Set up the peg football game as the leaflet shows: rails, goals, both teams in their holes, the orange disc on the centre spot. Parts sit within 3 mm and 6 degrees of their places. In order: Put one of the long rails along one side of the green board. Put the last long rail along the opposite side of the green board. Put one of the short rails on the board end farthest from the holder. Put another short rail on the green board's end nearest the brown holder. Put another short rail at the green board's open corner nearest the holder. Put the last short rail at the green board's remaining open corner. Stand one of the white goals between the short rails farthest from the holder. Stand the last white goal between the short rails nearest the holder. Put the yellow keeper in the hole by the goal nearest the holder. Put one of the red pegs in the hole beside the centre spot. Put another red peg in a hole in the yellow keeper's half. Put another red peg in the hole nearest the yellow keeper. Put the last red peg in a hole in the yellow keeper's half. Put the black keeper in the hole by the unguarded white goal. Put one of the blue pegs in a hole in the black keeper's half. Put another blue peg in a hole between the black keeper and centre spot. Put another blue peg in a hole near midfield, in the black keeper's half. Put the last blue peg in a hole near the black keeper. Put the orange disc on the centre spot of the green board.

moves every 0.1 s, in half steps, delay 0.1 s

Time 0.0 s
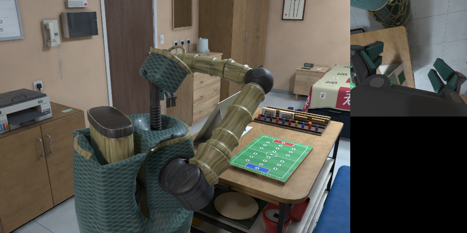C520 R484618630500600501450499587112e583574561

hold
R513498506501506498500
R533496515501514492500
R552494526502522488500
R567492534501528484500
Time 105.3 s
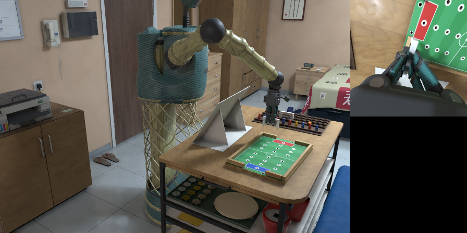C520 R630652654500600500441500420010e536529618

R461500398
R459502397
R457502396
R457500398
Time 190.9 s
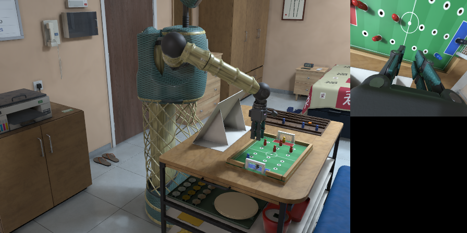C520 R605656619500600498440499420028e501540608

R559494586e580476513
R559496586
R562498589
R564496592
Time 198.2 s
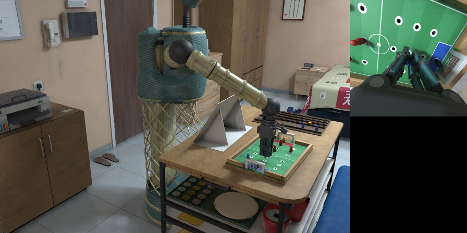C520 R607670589500600499439499421010e505550606

hold
hold
hold
R501500503
R501502503
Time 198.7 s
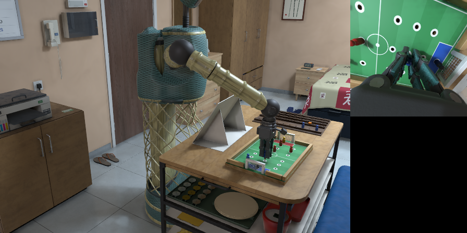C520 R607670589500600499439499421010e505550606

R501504503
R499506502
R499506502
R499508502
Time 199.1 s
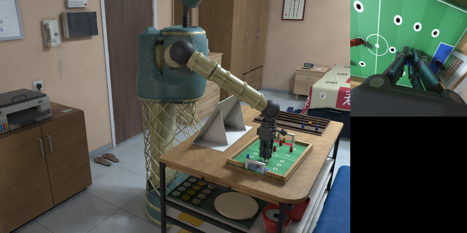C520 R607672589500600499439499421010e505550606

R501510503
R502510501
R500510500
R499508502
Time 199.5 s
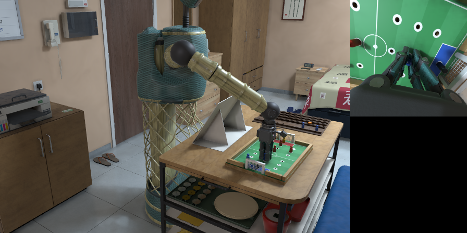C520 R607674589500600499439499421010e507551606

R499506502
hold
hold
R501500503500500500517
hold
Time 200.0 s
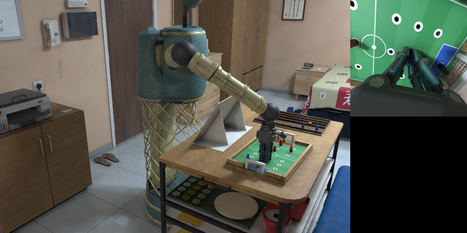C520 R607675589500600499439499421010e507551606

hold
hold
R499492502
R499470502
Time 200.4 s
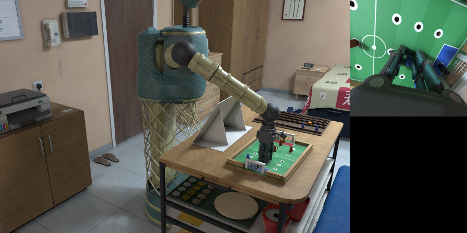C520 R607675589500600499439499421028e507551606

R504448506
R518436521
R534440543
R552452564499498502500
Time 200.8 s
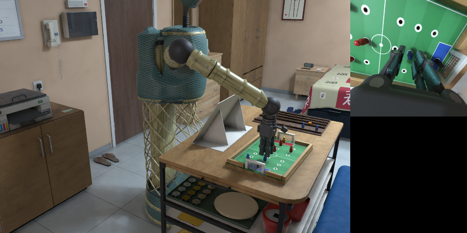C520 R609664592501600499439500421028e506547607

R563466577
R567478582
R569484583
R569488583
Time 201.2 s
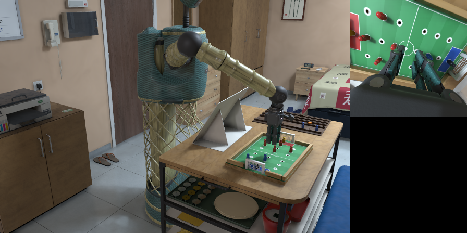C520 R623658608500600499440499420028e520540610

R566494584
R568496585
R568496585501498498500
R568498585
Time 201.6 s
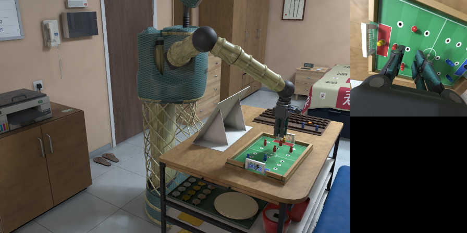C520 R638657626500600499440499420028e538536616

R568498585
R570500585
R569502583
R569502583
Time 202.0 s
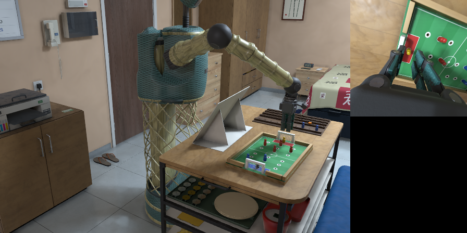C520 R653657645500600499441499420028e555534624

R569502583500498500500
R569502583
R568502585
R569502583
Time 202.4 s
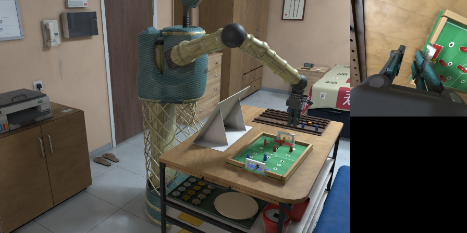C520 R668658663500600499441499419028e573535635

R566504584
R569506583501498498500
R566508580
R559508573
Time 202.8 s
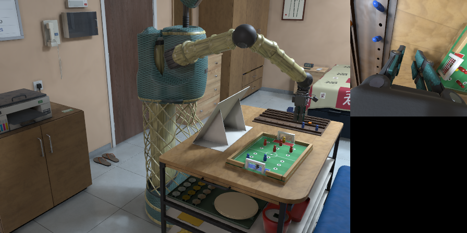C520 R682659681500600499442499419028e588538647

R552510564
R542510550
R532514541
R519516524
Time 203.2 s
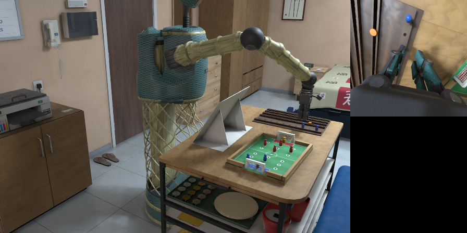C520 R693661694500600499442499419028e597543656

R509516511
R503510503
hold
hold
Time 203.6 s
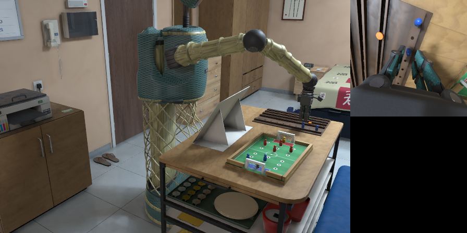C520 R695664696500600499442500419028e599544657

R500500500
R500514500
R501530498
R500538500
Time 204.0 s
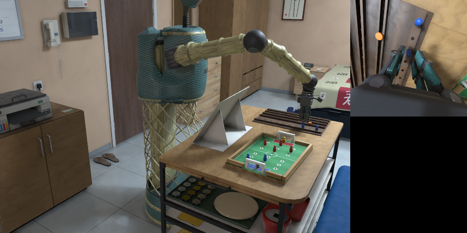C520 R695667696500600499442500419028e600546657

R500538500
R500532500
R500524500
R500514500
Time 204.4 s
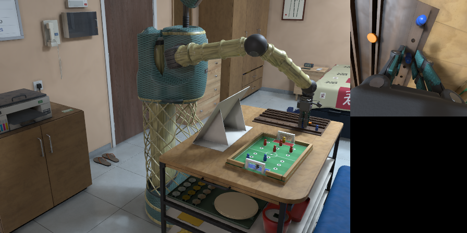C520 R695674696500600499442500419028e601551658

hold
hold
R499500502500500500472
hold
hold
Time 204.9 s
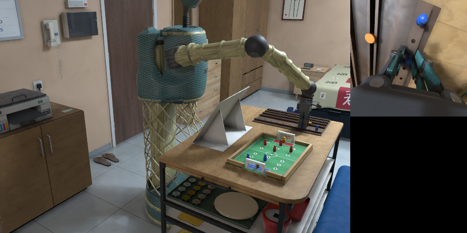C520 R695675696500600499442500419028e602551658

hold
hold
hold
R500500500
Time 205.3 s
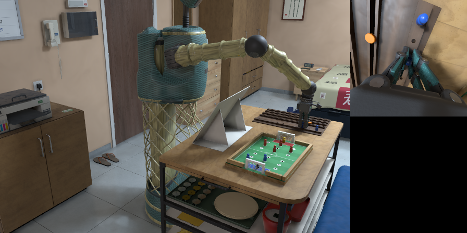C520 R695675696500600499442500419011e602551658

hold
R500496500
R500480500
R497462497
R486446480
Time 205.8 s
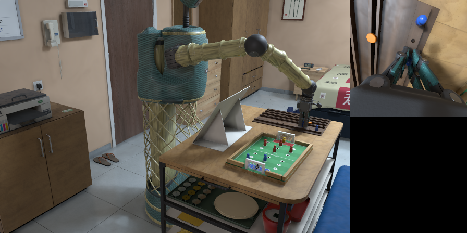C520 R695671695500600499442500419011e600549657

R474440459
R458448433
R446462416
R443474408
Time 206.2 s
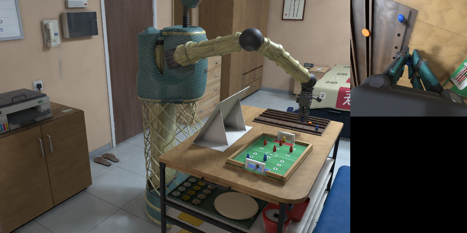C520 R686660682501600499442500419010e589541647

R441480406
R440486405
R439490407499502502500
R440492403
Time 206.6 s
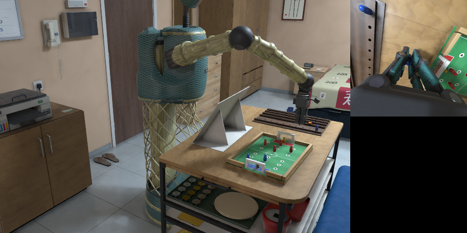C520 R674657662501600499442500419010e573538634

R441494406
R440496405
R440496405500502500500
R440498405
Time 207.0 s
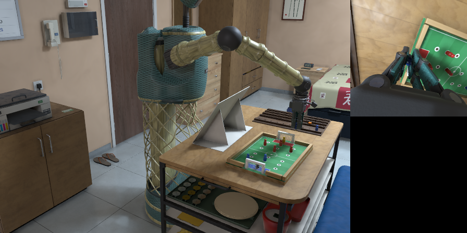C520 R660656640500600499441500419010e557538623

R441500406
R441502406
R440502405
R440504405
